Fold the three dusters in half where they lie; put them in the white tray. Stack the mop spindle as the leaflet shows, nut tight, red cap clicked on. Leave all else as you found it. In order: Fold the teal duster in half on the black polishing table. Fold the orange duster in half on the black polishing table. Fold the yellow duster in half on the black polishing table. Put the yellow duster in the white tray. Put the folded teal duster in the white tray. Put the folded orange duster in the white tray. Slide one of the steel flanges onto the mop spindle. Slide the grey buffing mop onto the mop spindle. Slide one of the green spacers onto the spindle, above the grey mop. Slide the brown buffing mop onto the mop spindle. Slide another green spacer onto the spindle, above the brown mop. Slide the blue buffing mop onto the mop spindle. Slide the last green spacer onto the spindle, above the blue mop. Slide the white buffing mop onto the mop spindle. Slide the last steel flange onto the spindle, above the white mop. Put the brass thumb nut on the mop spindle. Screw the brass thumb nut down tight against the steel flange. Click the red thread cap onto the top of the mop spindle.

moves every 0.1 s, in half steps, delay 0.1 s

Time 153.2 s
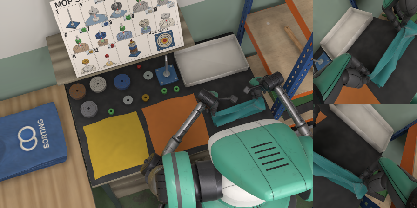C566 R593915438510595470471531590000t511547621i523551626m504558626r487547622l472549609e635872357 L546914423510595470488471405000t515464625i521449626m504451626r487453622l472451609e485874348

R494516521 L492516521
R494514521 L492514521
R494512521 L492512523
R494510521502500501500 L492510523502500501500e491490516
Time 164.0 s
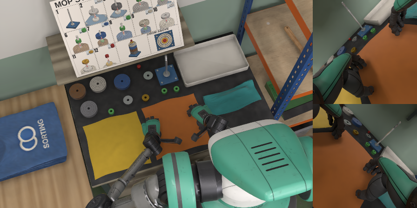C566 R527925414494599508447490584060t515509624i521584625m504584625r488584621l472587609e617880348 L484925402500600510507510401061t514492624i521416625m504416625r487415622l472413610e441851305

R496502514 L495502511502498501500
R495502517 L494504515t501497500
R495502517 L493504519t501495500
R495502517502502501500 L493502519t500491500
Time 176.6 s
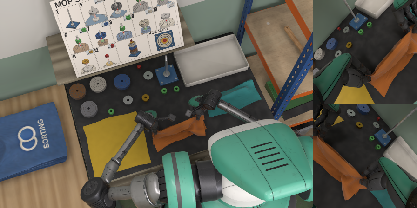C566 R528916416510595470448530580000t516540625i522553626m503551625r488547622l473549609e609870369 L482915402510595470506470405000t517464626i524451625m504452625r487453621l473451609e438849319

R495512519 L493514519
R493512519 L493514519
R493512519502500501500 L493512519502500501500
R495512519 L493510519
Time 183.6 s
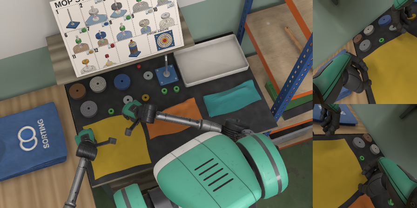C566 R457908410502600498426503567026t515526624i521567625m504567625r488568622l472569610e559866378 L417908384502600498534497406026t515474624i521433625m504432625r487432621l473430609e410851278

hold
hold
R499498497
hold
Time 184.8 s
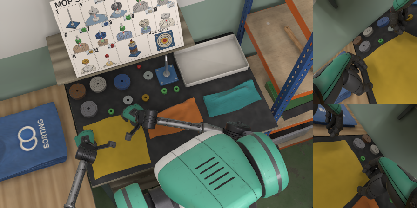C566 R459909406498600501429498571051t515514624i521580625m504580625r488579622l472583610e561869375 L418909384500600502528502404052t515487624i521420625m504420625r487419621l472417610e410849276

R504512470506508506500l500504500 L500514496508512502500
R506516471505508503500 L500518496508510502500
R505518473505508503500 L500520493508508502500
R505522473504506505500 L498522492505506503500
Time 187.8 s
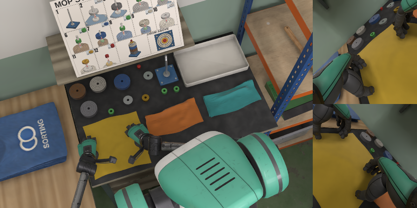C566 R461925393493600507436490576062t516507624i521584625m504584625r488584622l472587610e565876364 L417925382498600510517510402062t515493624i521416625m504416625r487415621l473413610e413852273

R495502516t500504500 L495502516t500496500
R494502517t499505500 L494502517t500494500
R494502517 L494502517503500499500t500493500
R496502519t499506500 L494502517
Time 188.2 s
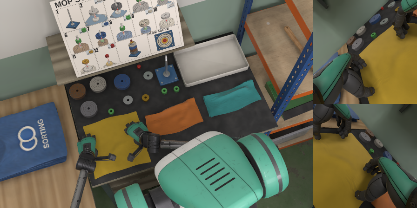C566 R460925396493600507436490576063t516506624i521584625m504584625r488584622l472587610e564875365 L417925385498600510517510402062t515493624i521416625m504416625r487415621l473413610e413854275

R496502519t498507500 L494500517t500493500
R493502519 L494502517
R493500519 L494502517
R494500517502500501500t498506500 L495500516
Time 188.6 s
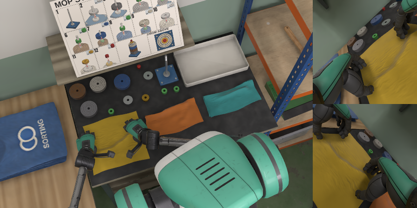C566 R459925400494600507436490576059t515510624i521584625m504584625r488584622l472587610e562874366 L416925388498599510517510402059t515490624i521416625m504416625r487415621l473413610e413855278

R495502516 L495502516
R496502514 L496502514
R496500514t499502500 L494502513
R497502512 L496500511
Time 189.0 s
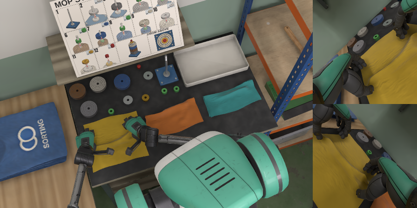C566 R458925402493599508436490576057t514512624i521584625m504584625r488584622l472587610e561874367 L415925391498599510517510402058t515490624i521416625m504416625r487415621l473413610e414856281

R497502510t500501501 L498500508
Lt500498500
Rt500502500 Lt500499501
Lt500500501
L499502502
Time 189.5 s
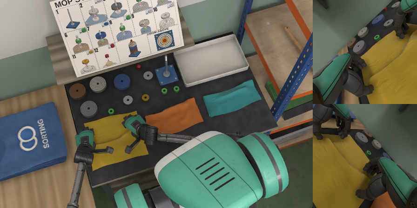C566 R457925403493599508436490576059t515510625i521584625m504584625r488584622l472587610e561873367 L414925392498599511517511402057t515489625i521416625m504416625r487415621l473413610e414856281

Rt500502500 L499502502
Rt500505500i500495500m500495500r500495500l501496500 Lt500497499i500506500m500505500r500505500l500504500
R500502500499500497500 L499504502497500498500t500498499
R500502500498500496500t500504500i500495500m500495500r500495500l500497500 L499504502494500499500t500497499m500505500r500505500
R499502502495500497500t500504500i500495500m500495500r500495500l500497500 L499504502494500499500t500495500i500504500m500505500r500505500l500503499
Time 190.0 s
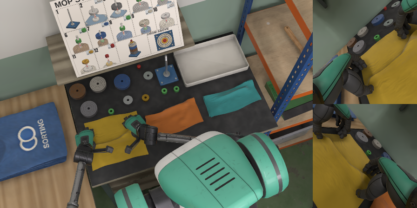C566 R458925403495600507436491576053t515511625i521579625m504579625r488580622l473583610e560873367 L414925392499600508517508402052t515489624i521422625m504421625r487420621l473417610e413856282

Rt500504500i500495500m500495500r500495500l500497500 L500502500494500499500i500504500m500505500r500505500
R500502500497500498500t500504500i500495500m500495500r500495500l500497500 L500502500494500499500t500495500i500504500m500504500r500505500l500504500
R501502498498500496500t500505500i500495500m500495500r500494500l500497500 L500502500496500500500t500495500i500504500m500504500r500505500l500506500
Rt500505500i500495500m500495500r500494500l500497500 L500502500496500500500t500495500i500504500m500504500r500505500l500506500
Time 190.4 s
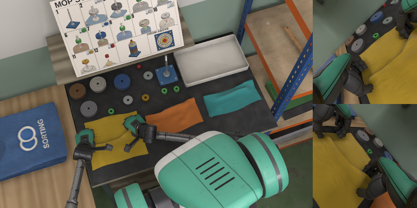C566 R458926403497600504436495577043t515514625i521573625m504573625r488573622l473579610e559873368 L414925392500600504517504402044t515485624i521427625m504427625r487426621l473423609e413856284

R501500498498500499500t500505500i500495500m500495500r500494500l500497500 L500502500t500495500i500504500m500504500r500505500l500505500
Rt500506500i500495500m500495500r500494500l500497500 L500502500498500499500t500495500i500503500m500504500r500505500l500505500
R501502498t500506500i500495500m500495500r500494500l500497500 L501502498t500494500i500503501m500504501r500505500l500505500
R502502497t500506500i500495500m500495500r500494500l500497500 Lt500494500i500503501m500504501r500505500l500505500
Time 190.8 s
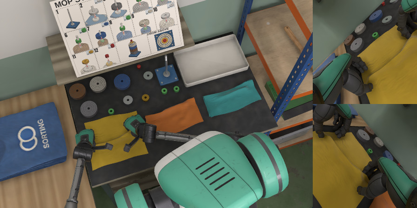C566 R458926403498600503436496577031t515520625i521566625m504566625r488565622l473575610e559873368 L414926391500600502517501402037t515483625i521431625m504432625r487433621l472430609e413856284

R505500496498500499500t500506500i500495500m500495500r500494500l500496500 L499502497t500493500i500505500m500505500r500505500l500505500
R505502496t500507500i500494500m500495500r500494500 L500502496t500492500i500507500m500506500r500505500l500505500
R503502495t500507500i500494500m500495500r500494499l500496500 L501502494t500492500i500506500m500506500r500505500l500505500
R503500495t500507500i500494500m500495500r500494499l500495500 L501502494t500491500i500506500m500506500r500505500l500505500
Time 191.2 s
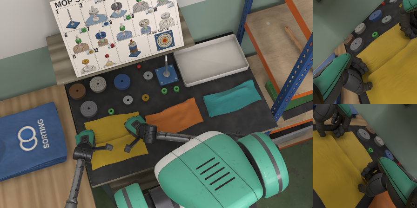C566 R459926402498600502436497577018t515527625i521560626m504560625r488557622l472570610e560873368 L415925390500600501517501402025t514478625i521438626m504438626r487439621l472436609e413855283

R505502496t500508499i500494500m500495500r500495500l500495500 L500502493t501491499i500507499m500506499r500505500l500505500
R506502494t500508499i500494500m500495500r500496500l500494500 L501502491t501490499i500506499m500506499r500505500l500505500
R507502492t500507500i500493500m500495500r500495500l500494500 L502502489t500490499i500505500m500506500r500505500l500505500
R507500492t500506500i500493499m500495500r500495500l500494500 L502502489i500504500m500505500r500505500l500505500
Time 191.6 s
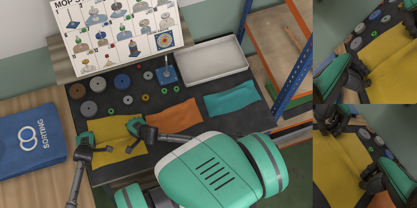C566 R460926400498600502436497577003t515535625i521554626m504554626r488551622l472563610e562874367 L415925388500600502517502402009t515469625i521445625m504445625r487446622l472443609e412854282

R507500492499500497500t500506500i500493498m500495500r500495500l500494500 L501502487t500494500i500505500m500505500r500505500l500505500
R508502491t500508499m500494499l500494499 L503504483t500494499i500506499m500506499r500505500l501505500
R507502492t500507498m500497498l500492499 L501502487t500493500i500506499m500505500r500504500l501505500
R505502496t501515495i499489496m500495497l501492500 L500502493t500493500i500503499
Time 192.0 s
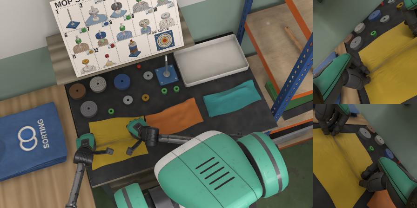C566 R461926399499600502436498577001t515536626i522553626m504552627r488548622l472555609e563874366 L416925386500600502517502402000t515464625i522447626m504451626r487452622l472449609e412853280

Rt502523491i498485494m500493496 Lt500493499
Rt502525490i497484493m500492496 Lt500492499
Lt501488496i499507498m500504498
Lt501480493i499511496m501506497
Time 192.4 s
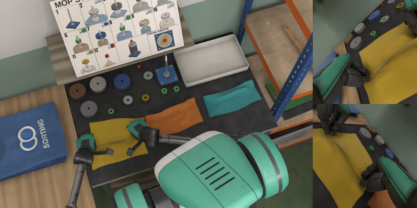C566 R461926398499600502436498577000t514538625i517554626m503552626r488548622l473549609e563874366 L416925386500600502517502402000t515462626i521449626m504451626r487453622l473451609e412853279

Lt502475490i498514495m501508496
hold
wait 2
L498504496497500501500t502482493i499510496m500503498r500496501l498497501
L498502499497498501500t501504500i501489502m499483502r499483503l495483503
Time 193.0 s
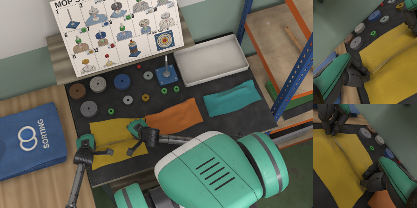C566 R461926398499600502436498577000t513538625i516554626m503551626r488548622l473549609e563874366 L416925386500600502517502402000t515461625i521448626m504452626r487453622l473451609e412853280

L498500499496496502500t500531501i501469502m500462501r498461502l497464501
L500498500t501539500i500461499m501459500r499464500l502465498
L501494503497498501500t500533498i499470497m502472497r502478498l503477496
L501494503498498499500t500516498i499484497m501482496r502489498l502488496
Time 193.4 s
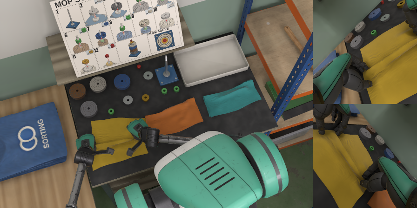C566 R462926398499600502436498577000t513538625i516554626m503551626r488548622l473549609e563874366 L415925386499600500519500402061t515491626i521415627m504413627r486414624l470414610e412854280

L502492504498498499500i500495499m500494498r501493498l501493497
L503492502498498499500m500499500
L502492504497498501500l501498499
L501492503497498501500l501501500
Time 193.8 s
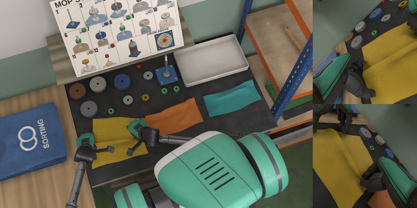C566 R462926398499600502436498577000t513538625i516554626m503551626r488548622l473549609e563874366 L416923386500600499521499402081t515501624i521406625m504405625r487406622l472405607e412854281

L502492504l501501501
L502492504498500499500
L502494504497500498500
L502496504l500499500
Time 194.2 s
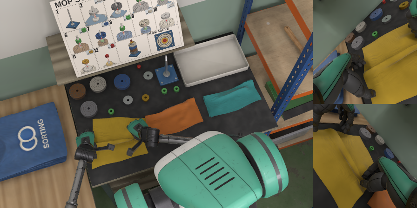C566 R462926398499600502436498577000t513538625i516554626m503551626r488548622l473549609e563874366 L416922387500600497521497402080t515501624i521406625m504405625r487406622l473406607e412854282

L502498504497498501500
L502500504497498501500
L504500505497498498500
L503500507497498498500
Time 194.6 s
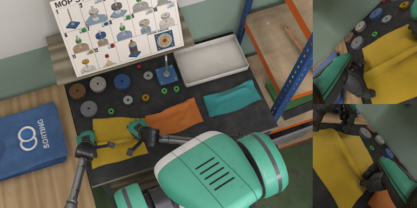C566 R462926398499600502436498577000t513538625i516554626m503551626r488548622l473549609e563874366 L417922387500600495522495403080t515501624i521406625m504405625r487406622l473406607e412855283

L503498507496498500500
L503498507496500500500
L503500507496500500500
L501502505
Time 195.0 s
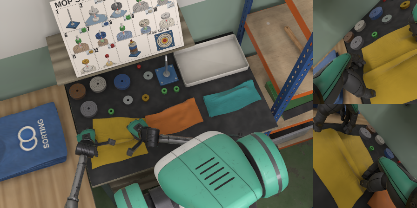C566 R462926398499600502436498577000t513538625i516554626m503551626r488548622l473549609e563874366 L417921389501600492523492403080t515501624i521406625m504405625r487406622l473406607e413856286

L501500505
L502502504
L502506504
L501508503
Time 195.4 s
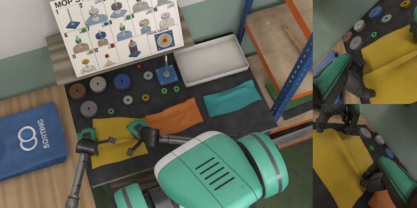C566 R462926398499600502436498577000t513538625i516554626m503551626r488548622l473549609e563874366 L418922389501600491523491403080t515501624i521406625m504405625r487406622l473406607e413856287

L501512503
L500514500
L500508500
L500502500
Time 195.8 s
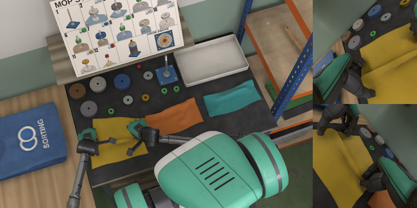C566 R462926398499600502436498577000t513538625i516554626m503551626r488548622l473549609e563874366 L418924390501600491523491403080t515501624i521406625m504405625r487406622l473406607e414857287

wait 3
L500502500
L500504500
L500504500
L500504500
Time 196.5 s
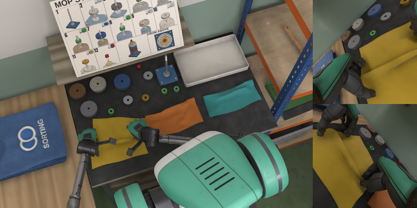C566 R462926398499600502436498577000t513538625i516554626m503552626r488548622l473549609e563874366 L418925390501600491523491403080t515501624i521406625m504406625r487406622l473406607e414857287

L500504500498498499500m499500501
hold
L501504498498500499500
hold
hold
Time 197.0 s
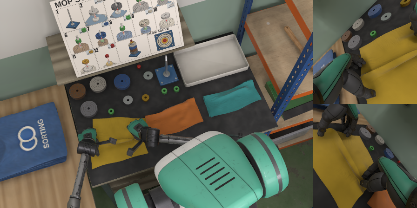C566 R462926398499600502436498577000t513538625i516554626m503551626r488548622l473549609e563874366 L418925390501600492523492403080t515501624i521406625m504406625r487406622l473406607e414857287

hold
L499506495
L499504490
L498504487
L498504485
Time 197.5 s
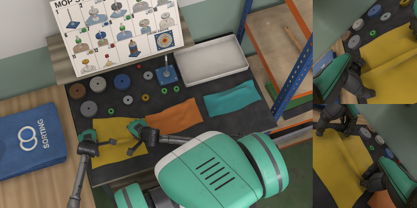C566 R462926398499600502436498577000t513538625i516554626m503551626r488548622l473549609e563874366 L418925389502600492523492403082t515501624i521406625m504402625r487406622l473406607e414857286

L497504482m500504500
L498504480
L498504480m500505500
L498502480m499505500
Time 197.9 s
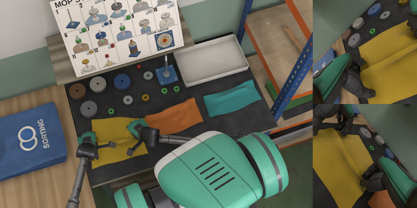C566 R462926398499600502436498577000t513538625i516554626m503551626r488548622l473549609e563874366 L417925385502600492523492403081t515501624i521406625m504403625r487406622l473406607e413855283

L497502482m499505500
L498504485498498499500
L498502487m500504500
L498502487
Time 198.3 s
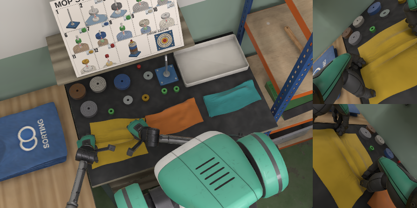C566 R462926398499600502436498577000t513538625i516554626m503551626r488548622l473549609e563874366 L417925382502600491524491403080t515501624i521406625m504406625r487406622l473406607e412854280

Lm500504501
hold
hold
L501504498500500500500t500495500i500505500m500506500r500505500l500505502
L501504498502500501500m500505500
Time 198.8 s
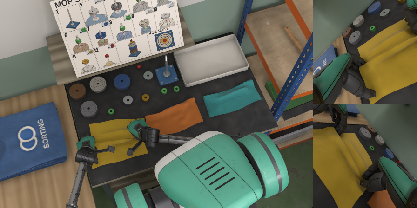C566 R462926398499600502436498577000t513538625i516554626m503551626r488548622l473549609e563874366 L417925382502600492524491403079t515501624i521406625m504407625r487406622l473406607e412853280

L501504498502500501500t500495500i500505500m500505500r500505500l500505501
L500502500504500500500t500495500i500505500m500505500r500505500l500504500
L499502502i500505500r500505500l500504500
L499500502502500501500t500496500i500505500m500505500r500505500l500505500
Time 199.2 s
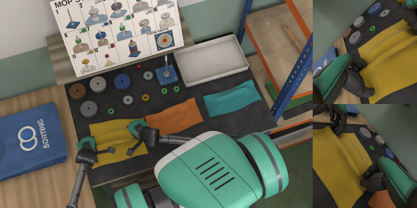C566 R462926398499600502436498577000t513538625i516554626m503551626r488548622l473549609e563874366 L417925382501600495524495403067t515494624i521413625m504410625r487413622l473414609e412853279

L498500503502500501500t500496500i500505500m500505500r500505500l500505500
L500500504504500500500t500496500i500505500m500505500r500505500l500505500
L500500504t500496500i500505500m500505500r500505500l500505500
L500500504502500501500t500496500i500505500m500505500r500505500l500505500
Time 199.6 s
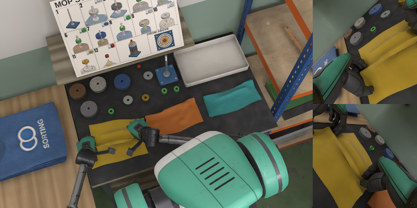C566 R462926398499600502436498577000t513538625i516554626m503551626r488548622l473549609e563874366 L417925382501600497524497403057t515489624i521420625m504416625r487419622l473420609e412854278

L499500506t500496500i500505500m500505500r500505500l500505500
L499500506502500501500t500496500i500505500m500505500r500505500l500505500
L499500506t500496500i500505500m500505500r500505500l500505500
L499500509503502499500t500495500i500505500m500505500r500505500l500505500
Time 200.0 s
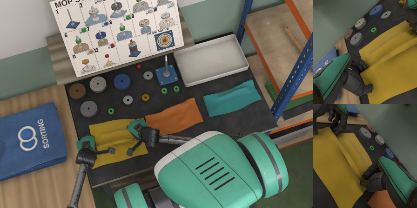C566 R462926398499600502436498577000t513538625i516554626m503551626r488548622l473549609e563874366 L416925383500600498524498403045t515485624i521426625m504422625r487426622l473427609e413854279

L499498509t500495500i500505500m500505500r500505500l500505500
L499500509t500495500i500505500m500505500r500505500l500505500
L499500506502500501500t500495500i500505500m500505500r500505500l500505500
L499500506t500495500i500505500m500505500r500505500l500505500
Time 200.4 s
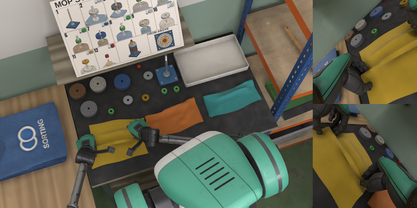C566 R462926398499600502436498577000t513538625i516554626m503551626r488548622l473549609e563874366 L416925385501600499523499403033t515479624i521432625m504429625r487432622l473433609e413855280

L499500506502502501500t500495500i500505500m500505500r500505500l500505500
L498500508t500495500i500505500m500505500r500505500l500505500
L498500508t500495500i500505500m500505500r500505500l500505500
L499500509t500495500i500505500m500505500r500505500l500505500
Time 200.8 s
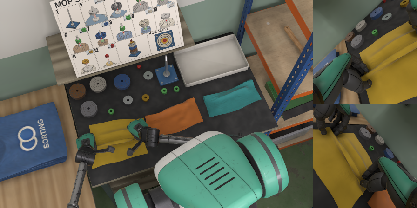C566 R462926398499600502436498577000t513538625i516554626m503551626r488548622l473549609e563874366 L415925387500600500522500402021t515473625i521439625m504435625r487439622l472440609e413855281

L500500507502500501500t500494500i500505500m500505500r500505500l500505500
L499500506t500494500i500506500m500505500r500505500l500505500
L498500508503502499500t500494500i500506500m500505500r500505500l500505500
L498500508t500492500i500506500m500505500r500505500l500506500
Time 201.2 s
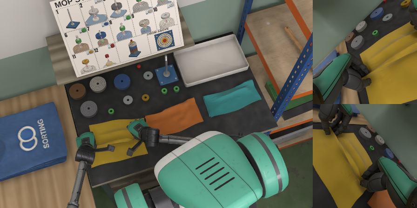C566 R462926398499600502436498577000t513538625i516554626m503552626r488548622l473549609e563874366 L415925388499600501522501402009t515468625i521445626m504442625r487445622l472446609e413856282

L498502508t500492499i500506499m500505500r500506500
L498502508t500491499i500505499m500505500r500506500
L499502506t500495499i500504499m500505500
Lm500506500
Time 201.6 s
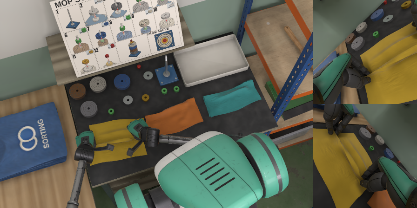C566 R462926398499600502436498577000t513538625i516554626m503552626r488548622l473549609e563874366 L415925390500600501521501402001t515465626i521450626m504448626r487452622l472451609e413856283

Lt500490497m500501499
Lt501481495i499507498m500502498
Lt502474491i498511496m500504497
Lt502472490i498513495
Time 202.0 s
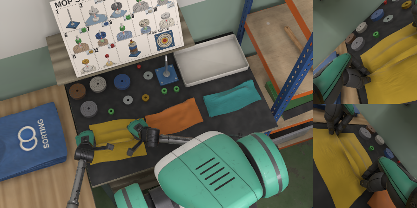C566 R462926398499600502436498577000t513538625i516554626m503551626r488548622l473549609e563874366 L415925390500600501521501402000t515464626i521450626m504450625r487453622l472451609e413856283

hold
L499502502
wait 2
R501494503 L500494500500502500500
R501486503 L500488500500504500500
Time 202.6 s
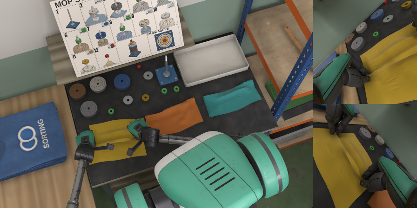C566 R462926398499600502436498577000t513538625i516554626m503551626r488548622l473549609e563874366 L415925390500600501521501402000t514463626i520450625m504450625r487453622l472451609e413856283

R500478500497500501500 L499480497499504502500
R499474497 L500476496499504502500
R499472497498500499500 L501474494500504500500
R499472497 L502474492498504499500
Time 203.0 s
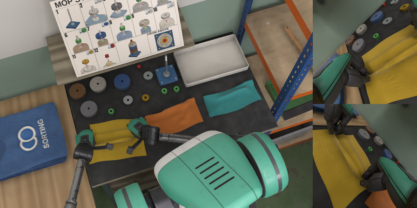C566 R462921398499600501436499577000t513538625i516554626m503551626r488548622l473549609e563874367 L415921389499600501518501402000t514463626i520450625m504451625r487453622l472451609e411853282

R499472497497500498500 L503474490
R500472496 L503474490497500501500
R500472496497502498500 L504474489496500500500
R502470492496502500500 L504470486
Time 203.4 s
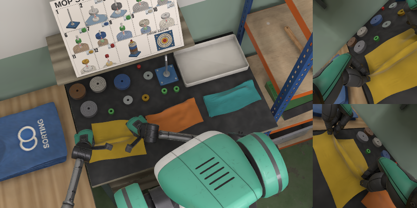C566 R462915397500600499436501577000t513538625i516554626m503551626r488547622l473549609e562873368 L416916387499600499517499401000t514463626i520450625m504451625r487453622l472451609e409850280

R503470490494502499500e498494508 L505468484497500498500
R504470489495502497500e497494510 L506470483495500497500
R503472488495502497500 L507472481492500498500
R504474486494502499500 L505474480494500499500
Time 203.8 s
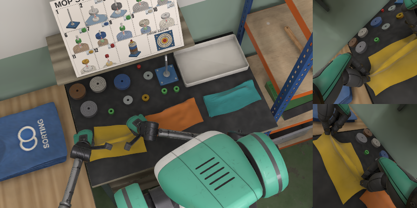C566 R462909395501600495437504578000t513538625i516554626m503551626r488547622l473549609e561872369 L417909383501600496517496402000t514463626i520450625m504451625r487453622l472451609e407845278

R504476486494504499500 L505474480494500499500
R504476486495504497500 L505478480495500497500
R504480486495502497500 L505480480493500496500
R504480486494502499500 L507480481492502498500
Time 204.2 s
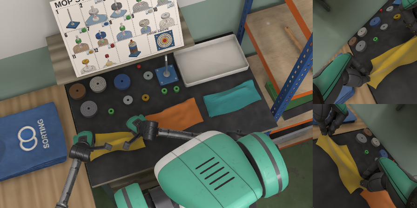C566 R463904392503600491439509579000t513538625i516554626m503551626r488547622l473549609e560872369 L418904379502600492517492402000t514463626i520450625m504451625r487453622l472451609e405840276

R505484484492502498500 L506480483494502499500
R505484484492502498500 L506482483494500499500
R505486484495502497500 L505486484492500498500
R504486486495502497500 L505486484492500498500
